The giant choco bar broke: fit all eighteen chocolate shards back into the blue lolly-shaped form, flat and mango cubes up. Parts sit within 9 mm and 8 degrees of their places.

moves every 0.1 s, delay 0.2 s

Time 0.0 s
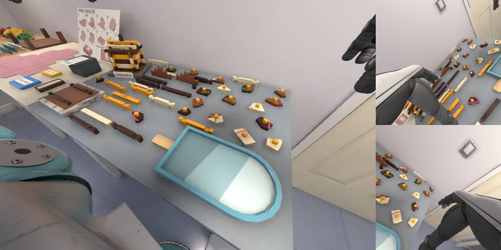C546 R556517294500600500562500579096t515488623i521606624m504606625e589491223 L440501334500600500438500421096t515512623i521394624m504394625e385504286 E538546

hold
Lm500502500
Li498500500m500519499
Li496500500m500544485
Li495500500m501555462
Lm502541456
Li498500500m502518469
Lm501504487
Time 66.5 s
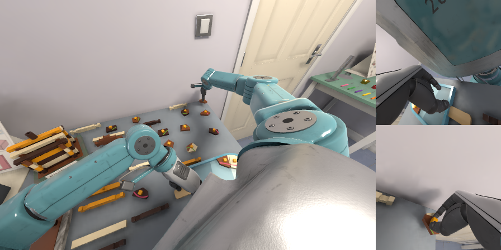C546 R525624432500600500508500600004t515532624i516557626m507544568e560559347 L498606282500600500405500531019t515476625i515429626m506456574e424565246 E450546

R494487489500501500500 L483493501500496500500e484486495
R487484478 L469493502500492500500e475486487
R480484466500502500500 L456493503500488500500e469491478
R473486456500502500500 L447494504500486500500e466495472
R470491450500503500500 L442496505500485500500
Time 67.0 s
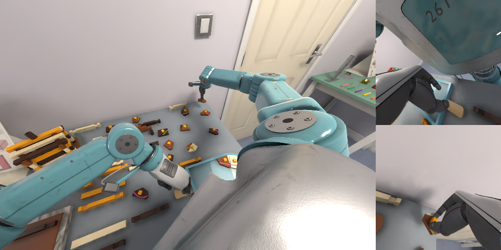C546 R520617424500600500510500600004t515532624i516557626m507544568e566555346 L486603282500600500402500520019t515476625i515429626m506456574e413560240 E450546

R469495448 L440497505499484500500
R471498451499502500500 L440498504499484500500
R475500457499502500500 L440499505500484500500
R481503467499502500500 L440500505500484501500
R487505479e494502502 L441500505500485501500
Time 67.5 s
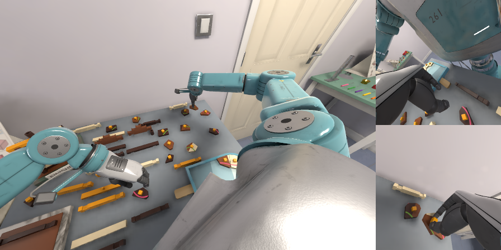C546 R505614399500600501514499599004t515532624i516557626m507544568e569554345 L455601285501600500400501491019t515476625i515429626m506456574e399559223 E450546

R493505489 L441501505500484501500
Rt501505499 L440502505500484500500
L440503504500484500500
L441503505500485501500
L441504505500484501500
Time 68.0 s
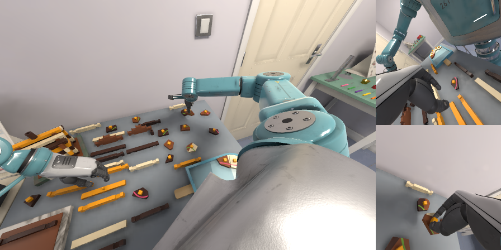C546 R502616392500600500515500599003t515532624i516557626m507544568e567555346 L423602287501600500407501463019t515476625i515429626m506456574e393558211 E450546

L441505505500484501500
L445507504500485501500
L452509504500487501500
L464510503500491501500e502497506
L478510502500494501500
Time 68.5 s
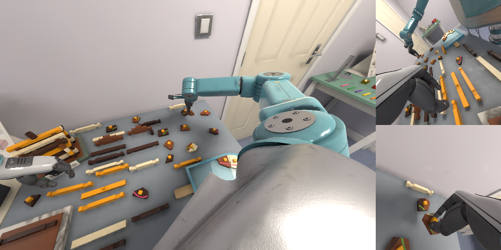C546 R502616393500600500515500599003t515532624i516557626m507544568e567555346 L393605290500600500420500439019t515476625i515429626m506456574e393558211 E450546

L489507501
L496504501500499500500
hold
hold
hold
